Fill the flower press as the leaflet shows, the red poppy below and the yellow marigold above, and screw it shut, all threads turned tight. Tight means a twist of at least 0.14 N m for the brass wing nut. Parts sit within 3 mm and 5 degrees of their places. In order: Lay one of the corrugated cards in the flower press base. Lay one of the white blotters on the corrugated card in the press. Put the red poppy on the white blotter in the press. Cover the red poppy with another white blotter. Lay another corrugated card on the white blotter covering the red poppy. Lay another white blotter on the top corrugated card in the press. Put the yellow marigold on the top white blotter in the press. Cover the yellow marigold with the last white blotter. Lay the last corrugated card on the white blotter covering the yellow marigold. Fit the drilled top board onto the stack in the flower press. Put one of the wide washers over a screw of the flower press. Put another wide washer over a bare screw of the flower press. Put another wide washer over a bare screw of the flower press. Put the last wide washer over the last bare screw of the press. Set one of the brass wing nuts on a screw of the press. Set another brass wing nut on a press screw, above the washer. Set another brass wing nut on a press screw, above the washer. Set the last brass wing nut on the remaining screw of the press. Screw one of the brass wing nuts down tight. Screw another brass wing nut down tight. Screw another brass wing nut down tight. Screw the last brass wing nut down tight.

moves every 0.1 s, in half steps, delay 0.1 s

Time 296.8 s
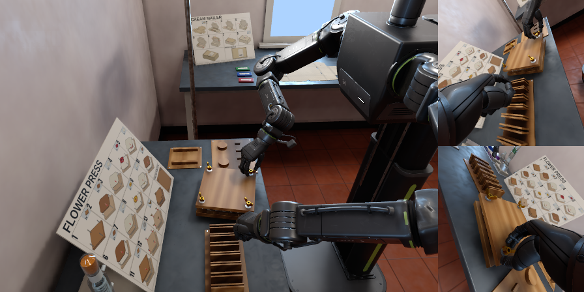C538 R523664430494600504415497448025t512521605i520558605m506558606r492535552l482533547e545611517 L516651353500600500561500421000t528434579i524407601m504467554r492468550l482469546e589570312

R501466501r500500502l500500501
R501452501r500500502l500500501
R501450501l500500501
R503460503l500500501
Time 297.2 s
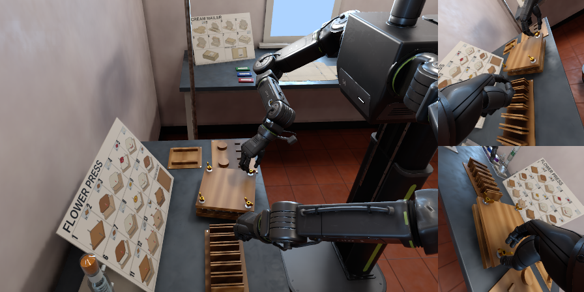C538 R523659430494600504415497448024t513521605i520558605m506558606r492534555l482533549e544610517 L516651353500600500561500421000t528434579i524407601m504467554r492468550l482469546e589570312

Rr500499501
hold
hold
hold
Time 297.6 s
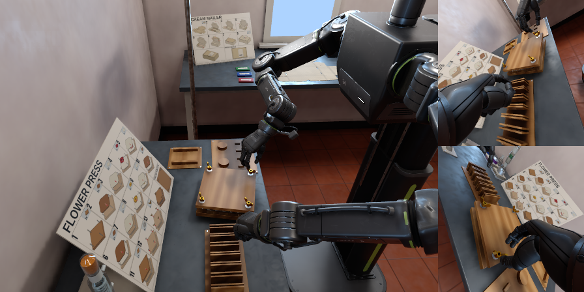C538 R523655430494600504415497448024t513521605i520558605m506558606r492534556l482533550e543608517 L516651353500600500561500421000t528434579i524407601m504467554r492468550l482469546e589570312

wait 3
Rt504502500i500504500m499500500
Rt524513498i501519500m500510502r500500505l500500501
Rt540529487i502541493m500536501r498506526l500500512
Rt539543473i502549483m499552493r495540544l493519534
Rt517550463i501539480m498556479r490580526l484556530
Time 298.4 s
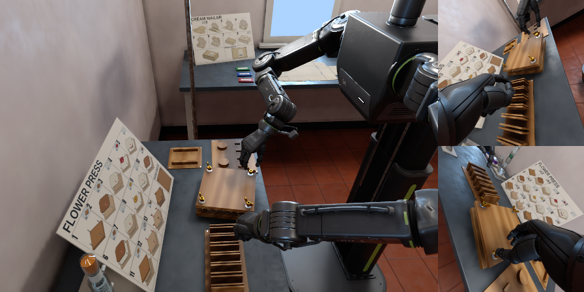C538 R523655430494600504415497448030t536532603i521577605m506571609r493533564l482532553e543608517 L516651353500600500561500421000t528434579i524407601m504467554r492468550l482469546e589570312

Rt496541468i500524483r492578502l483565512
Rr499551481l489549491
Rt492510492i500503497m499504497l498516492
Rt497498504i501493506m500480514r502498502l500504496
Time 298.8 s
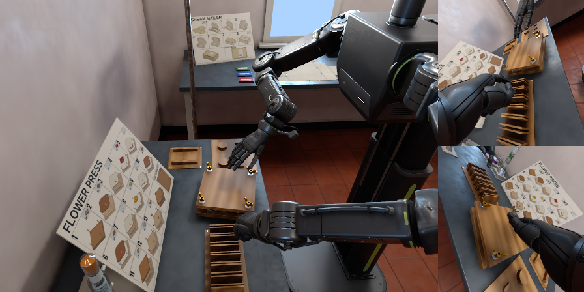C538 R523655430494600504415497448026t552584564i522619584m504626589r482615588l466594580e543608517 L516651353500600500561500421000t528434579i524407601m504467554r492468550l482469546e589570312

Rt494490512i502489509m500432514r504456518l503482509
Rt487485515i502479515m501411481r507419498l510448504
Rt482483514i502482512m501433450r507423463l515436478
Rt485489505r505457450l511455460
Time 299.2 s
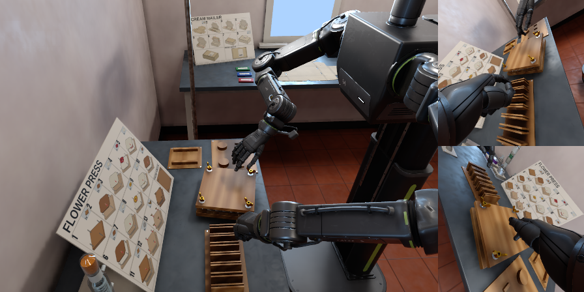C538 R523655430494600504415497448000t543577574i524607593m504561602r487574602l470576587e543608517 L516651353500600500561500421000t528434579i524407601m504467554r492468550l482469546e589570312

R501498501t491494502i500493503l507485466
Rt497499499i499496502l503499486
Rt499499500m500500498r500501495l501501496
R501498507501492499500l500500497 L503500513499500499500
